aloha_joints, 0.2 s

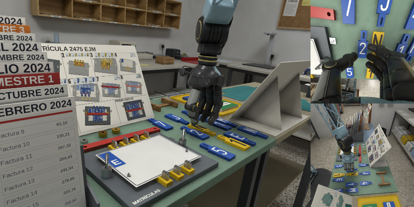R joints -13 45 -19 109 27 30 50, 684 -20 68, 0 -1 -100, 27 -96 0, 23, tips 0 -24 176, 30 22 178, 0 22 178, -30 22 178. Torso joints 624. Base. Camera 97 511 335, 82 -49 -29, -49 -87 9
[-0.229, 0.794, -0.331, 1.902, 0.468, 0.526, 0.879, 0.15, 0.000, -0.024, 0.176, 0.030, 0.022, 0.178, 0.000, 0.022, 0.178, -0.030, 0.022, 0.178, 0.624, 0.000, 0.000, 0.000]

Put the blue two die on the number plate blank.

[-0.227, 0.796, -0.332, 1.903, 0.471, 0.524, 0.882, 0.16, 0.000, -0.025, 0.176, 0.030, 0.023, 0.178, 0.000, 0.023, 0.178, -0.030, 0.022, 0.178, 0.624, 0.000, 0.000, 0.000]
